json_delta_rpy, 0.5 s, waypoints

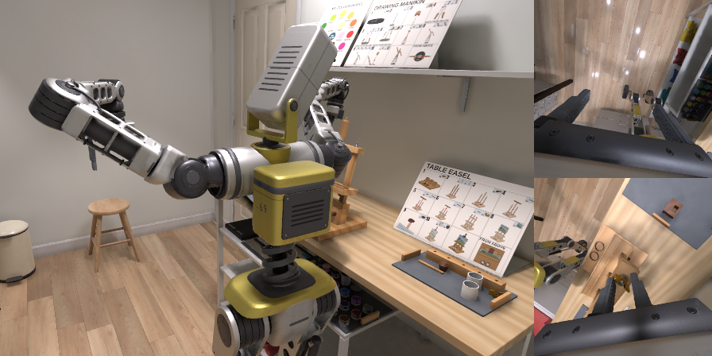R 418 -523 346, 0 21 -98, 73 -67 -15, 27. L 382 314 329, 0 0 -100, 0 -100 0, 110. Base. Camera -727 494 612, 81 -51 -29, -53 -85 3

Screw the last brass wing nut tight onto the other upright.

{"right": {"position": {"x": 8.4, "y": -10.3, "z": 19.9}, "rotation": {"roll": -1.6, "pitch": -2.8, "yaw": 1.3}}, "left": {"position": {"x": -0.3, "y": 0.6, "z": 0.0}}, "base": {"forward": 0.3, "left": 0.0, "turn_left": 0.0}}
